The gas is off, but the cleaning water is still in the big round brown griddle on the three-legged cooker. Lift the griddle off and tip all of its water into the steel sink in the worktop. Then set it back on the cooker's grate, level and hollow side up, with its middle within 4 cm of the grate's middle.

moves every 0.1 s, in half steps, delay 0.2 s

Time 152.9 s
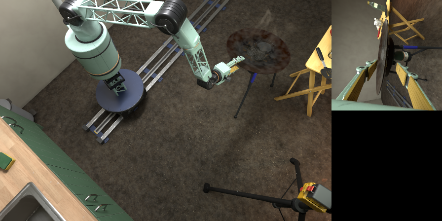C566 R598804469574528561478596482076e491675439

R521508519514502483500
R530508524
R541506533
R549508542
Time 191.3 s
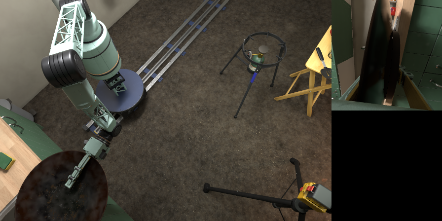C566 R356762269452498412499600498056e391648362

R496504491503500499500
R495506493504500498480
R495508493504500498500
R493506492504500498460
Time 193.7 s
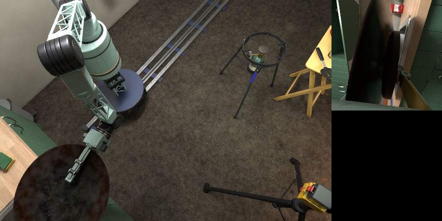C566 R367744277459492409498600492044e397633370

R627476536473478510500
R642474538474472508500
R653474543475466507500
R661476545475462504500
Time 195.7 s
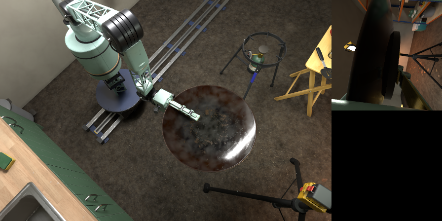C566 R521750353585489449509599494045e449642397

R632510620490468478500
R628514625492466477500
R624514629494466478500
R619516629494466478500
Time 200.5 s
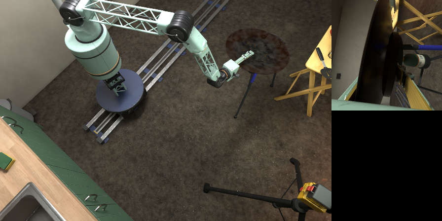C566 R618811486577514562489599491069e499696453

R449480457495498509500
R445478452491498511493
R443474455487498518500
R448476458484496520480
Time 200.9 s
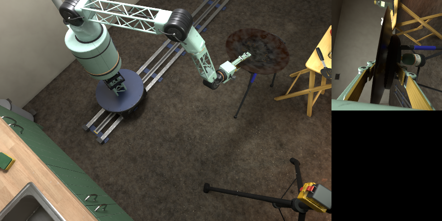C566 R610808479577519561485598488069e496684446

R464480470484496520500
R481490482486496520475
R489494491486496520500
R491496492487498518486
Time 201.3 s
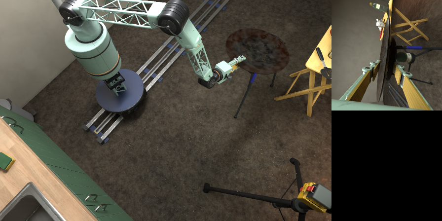C566 R600804472574533558474594479046e491667443

R494496494489498515500
R495500497492500509500
R498498499494500506500
hold
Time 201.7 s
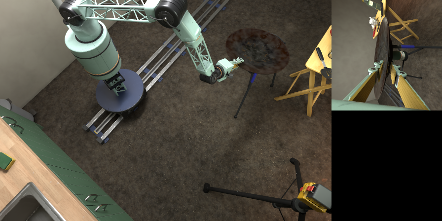C566 R599803470570545556465589472026e490660445

hold
R500502500
hold
hold
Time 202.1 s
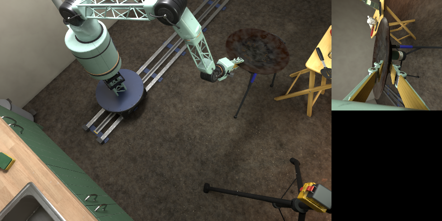C566 R599803470569547555464588471026e490659446

hold
R500502500
hold
hold
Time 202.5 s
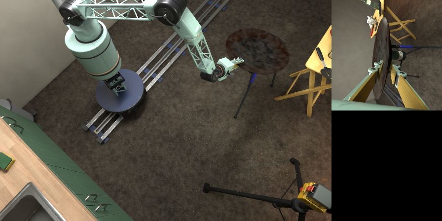C566 R599803470569547555463588471026e490659446

hold
R496500502500500500486
R495502504500502500474
R494500506
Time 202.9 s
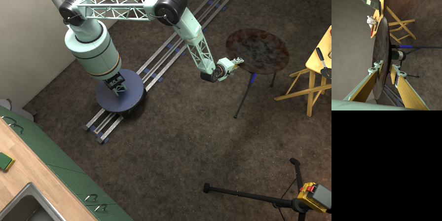C566 R599803470569547555463588471026e490659446

R497500505500504500500
R498500503
hold
R497506501504498498500
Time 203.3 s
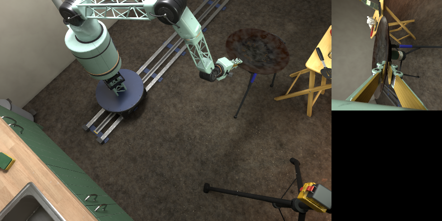C566 R598803471570547554463588471004e490658446

R497512501506498494500
R496522500510500487500
R494528499514500483500
R493532496516500480500
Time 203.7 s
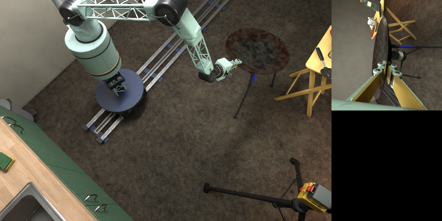C566 R597804471571543555466590473004e491663444

R495530497516498480500
R497524498514498483500
R498516499511498485500
R502506504
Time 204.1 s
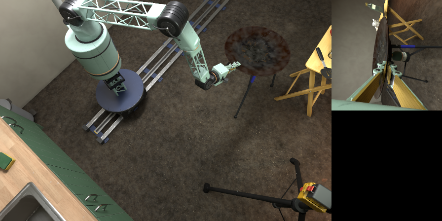C566 R596811470576530558476595482004e492678440

R509500508
R519498515
R530498524
R538500531
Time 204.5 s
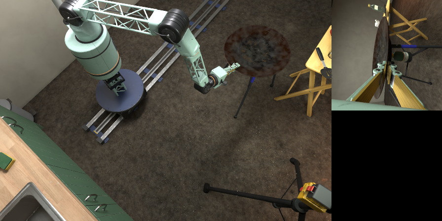C566 R596812470576526559479596484004e492681439

R543500534502502497500
R544496535
R543500534
R538502531
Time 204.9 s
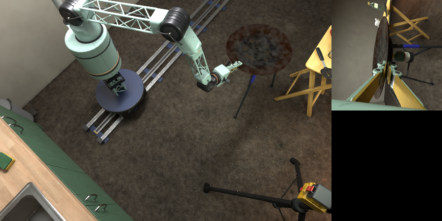C566 R602812475576527559478596484005e495681445

R532502528
R526498522506498494500
R520496516
hold
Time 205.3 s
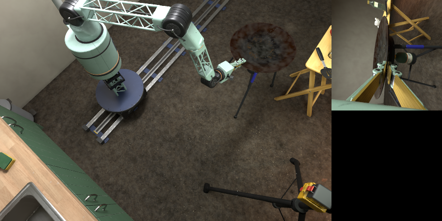C566 R609813480577527558478596483005e497683450

hold
hold
R509488508503500495500
R512482511502500497500
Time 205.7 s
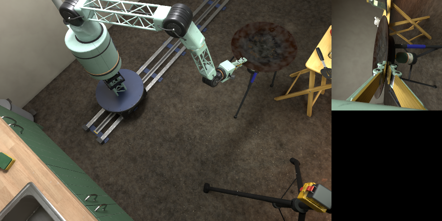C566 R610813481576528559478596483004e497683450

R515472513500500500500
R518466513499500502500
R518462513498498503500
R516464509498498503500
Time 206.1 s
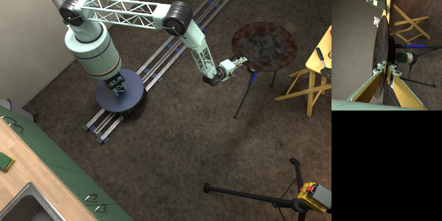C566 R611811481576531558475595481004e497678452

R516468509
R517474510500500500500
R518480513
R517482510
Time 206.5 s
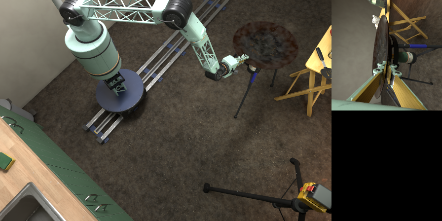C566 R613807483574536557471593478004e497673454

hold
R508484502
hold
R504484500502500497500
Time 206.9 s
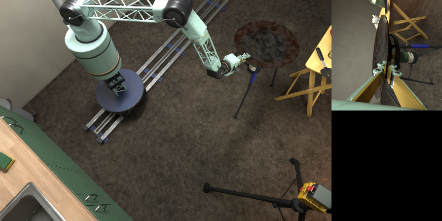C566 R615807485574536557471593478004e498673456

hold
R506484501
R510484503
R513484505
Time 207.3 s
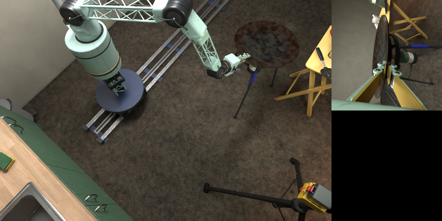C566 R615807485574536557471593478004e498673456

R516486509
R515486511
R515484511
R514484508
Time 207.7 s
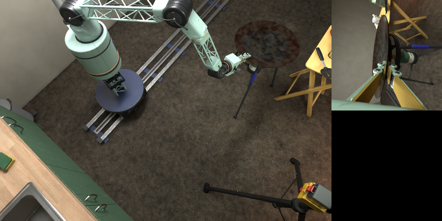C566 R616807486574536557471593478004e498673457

R513484505
R510488503
R508492502
R507494504503500495500
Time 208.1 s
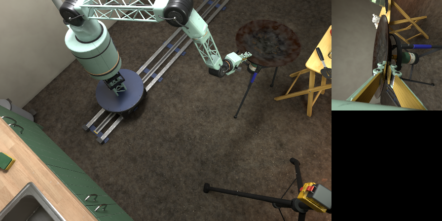C566 R618806487573537557471593478004e498674458

R507498504
R506498501
R506498501502500497500
R504498500502500497500
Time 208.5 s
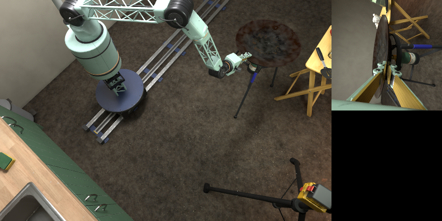C566 R618808487574535557472594479004e499677458

R504500500
R504500500
R506500501501500498500
R505500503
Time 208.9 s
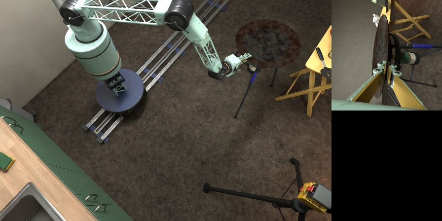C566 R618810487575533558474594480004e499680457

R506498501
hold
hold
R500500500500500500500
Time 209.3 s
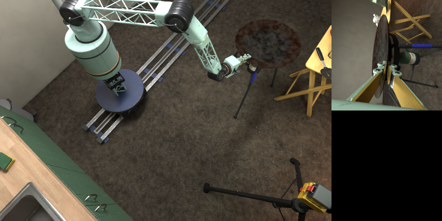C566 R618811487575531558475595481004e499682457

hold
hold
hold
R500500500500500500500
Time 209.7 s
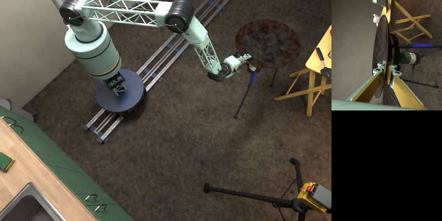C566 R618811487575531558475595481004e499682456

hold
hold
hold
R500500500500500500539
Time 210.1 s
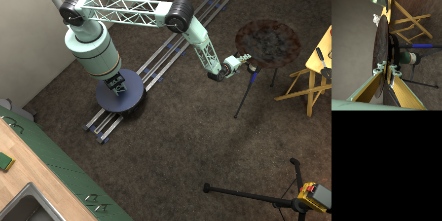C566 R618811487575531558475595481004e499682456

hold
hold
hold
hold
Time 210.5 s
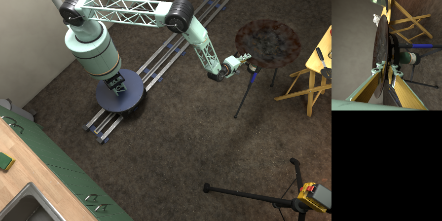C566 R618811487575531558475595481025e499682456

hold
hold
R492496493
R483490486497500501508
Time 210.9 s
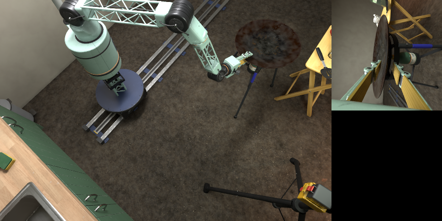C566 R618811487575531558475595481045e499682456

R466482471
R450478459499500502515
R440476452
R439470453502498501514
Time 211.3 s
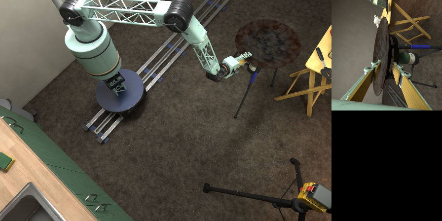C566 R613809483575532557475595480056e497676452

R445464459
R450456462500496500522
R454446464500496500500
R457442466502496501517
